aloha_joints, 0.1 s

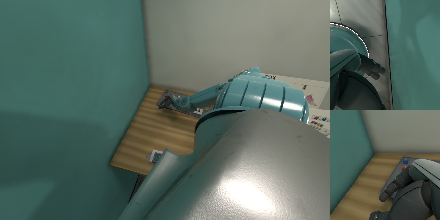R joints -4 69 -37 78 137 19 20, 414 -559 81, 69 36 -62, 35 -93 -15, 11, tips 15 29 124, 15 65 126, 6 44 75. L joints -36 35 -19 98 45 -12 147, 220 240 -21, 80 -56 -24, 21 -11 97, 96, tips 15 12 123, 21 -106 124, 4 -106 125. Torso joints 421. Base. Head -58 48. Camera 77 -67 696, 36 -57 -74, -85 -53 0
[-0.627, 0.612, -0.337, 1.709, 0.788, -0.213, 2.560, 1.00, 0.015, 0.012, 0.123, 0.021, -0.106, 0.124, 0.004, -0.106, 0.125, -0.077, 1.199, -0.650, 1.370, 2.392, 0.336, 0.355, 0.11, 0.015, 0.029, 0.124, 0.015, 0.065, 0.126, 0.006, 0.044, 0.075, 0.421, 0.000, 0.000, 0.000, -1.012, 0.836]

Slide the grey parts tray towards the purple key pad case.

[-0.627, 0.611, -0.336, 1.709, 0.787, -0.214, 2.560, 1.00, 0.015, 0.012, 0.123, 0.021, -0.106, 0.124, 0.004, -0.106, 0.125, -0.148, 1.219, -0.697, 1.380, 2.464, 0.558, 0.282, 0.12, 0.015, 0.028, 0.125, 0.015, 0.066, 0.126, 0.006, 0.044, 0.075, 0.421, 0.000, 0.000, 0.000, -1.009, 0.836]
